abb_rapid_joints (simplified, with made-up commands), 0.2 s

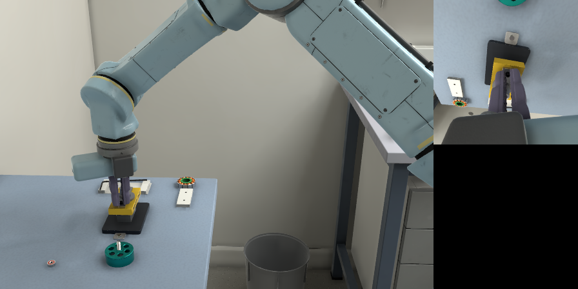R joints 43 49 24 85 -40 59 -142, 575 -287 63, 0 0 -100, 91 41 0, 6. Torso joints 534. Base. Camera 360 487 502, 6 -92 -40, -100 -6 -1
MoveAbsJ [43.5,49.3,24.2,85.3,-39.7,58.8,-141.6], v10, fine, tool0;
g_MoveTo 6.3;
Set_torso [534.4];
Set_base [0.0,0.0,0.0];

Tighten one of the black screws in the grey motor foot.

MoveAbsJ [41.2,48.6,20.4,85.2,-35.5,58.0,-126.5], v80, fine, tool0;
g_MoveTo 0.0;
Set_base [-0.1,0.0,0.0];
